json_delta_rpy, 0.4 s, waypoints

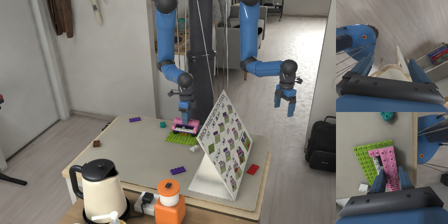R 323 -175 81, -1 -1 -100, -88 48 0, 37. L 406 301 125, 0 0 -100, 98 20 1, 94. Base. Camera 1739 -419 938, -87 9 -49, 14 99 -6

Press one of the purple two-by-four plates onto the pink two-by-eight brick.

{"right": {"position": {"x": 28.3, "y": -8.5, "z": 28.5}, "rotation": {"roll": 0.1, "pitch": -0.4, "yaw": 3.9}, "grip": 0.49}, "left": {"position": {"x": -0.2, "y": 0.1, "z": -0.2}}}
